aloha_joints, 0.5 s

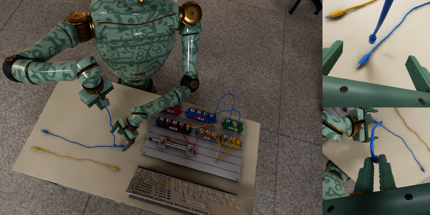R joints 109 48 -75 113 153 -130 82, 410 -200 1234, 11 7 -99, 55 -84 0, 10. L joints 57 0 -79 77 65 -64 23, 452 -168 896, 22 -55 -81, -93 -37 0, 104. Torso joints 390. Base. Camera 831 -144 2083, -39 17 -90, 23 97 9
[0.988, 0.003, -1.376, 1.341, 1.127, -1.112, 0.395, 0.95, 1.911, 0.845, -1.309, 1.978, 2.663, -2.267, 1.436, 0.09, 0.390, 0.000, 0.000, 0.000]

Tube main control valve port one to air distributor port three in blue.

[1.052, -0.184, -1.361, 1.036, 1.224, -1.122, 0.279, 0.45, 1.912, 0.844, -1.309, 1.979, 2.663, -2.267, 1.436, 0.00, 0.390, 0.000, 0.000, 0.000]
